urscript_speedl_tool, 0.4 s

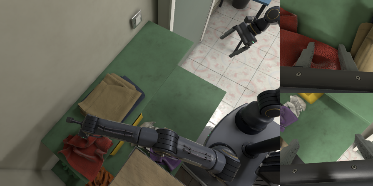R 377 815 601, -70 71 -13, -19 0 98, 110. L -385 927 219, -49 86 17, 32 0 95, 46. Base. Camera 2070, -9 91 40, 100 10 0

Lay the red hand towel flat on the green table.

speedl(in_tool([0.000, 0.000, 0.000, 0.00, 0.00, 0.00]), a=5) # right
rq_move(0) # right
speedl(in_tool([-0.010, -0.001, 0.011, -0.01, 0.00, 0.03]), a=5) # left
rq_move(148) # left
set_base([0.000, 0.000, 0.000])
